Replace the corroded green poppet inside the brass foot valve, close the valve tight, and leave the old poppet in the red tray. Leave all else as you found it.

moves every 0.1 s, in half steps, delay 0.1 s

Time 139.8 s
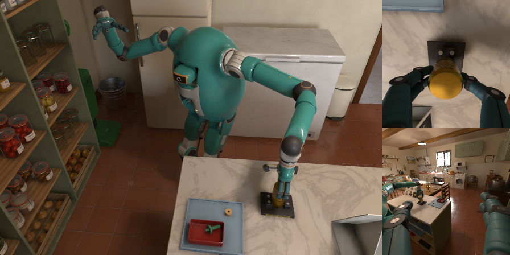C539 R404631591539507408408499461126t500425646i512574647m488574647e395695672 L585734444500600499521501598047t500533645i512469647m488468647e613666513

L503500500502504501500
hold
hold
Lt500489498i500508498m500509498
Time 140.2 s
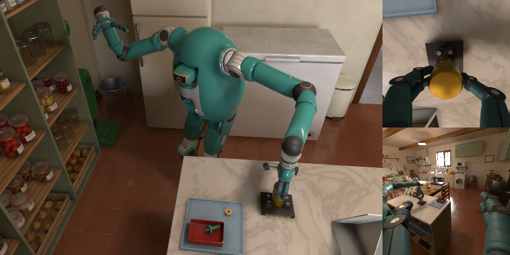C539 R404631591539507408408499461126t500425646i512574647m488574647e395695672 L585734444499600500526500597047t500533645i512469647m488468647e613666513

L500500500500496497500t500496500i500503500m500503500
L500500500500480497500t500501500i500499500m500499500e500506500
L502500501500460500500t500502500i500498500m500498500
L502502501500440500500t500503500i500497500m500497500
L500502500500424500500t500504500i500496500m500496500
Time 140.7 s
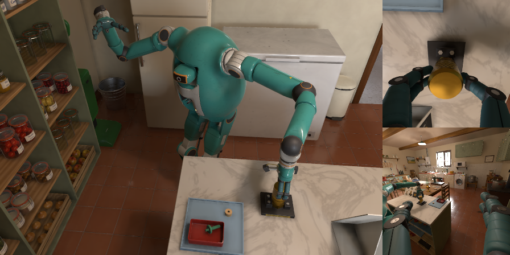C539 R404631591539507408408499461126t500425646i512574647m488574647e396695672 L585734444500600500504500600052t500535645i512466647m488465647e613667513

L498500499500408500500t500503500i500497500
L500498500500398500500i500497500
L500498500500392500500m500499500
L500500500498392499500i500499500
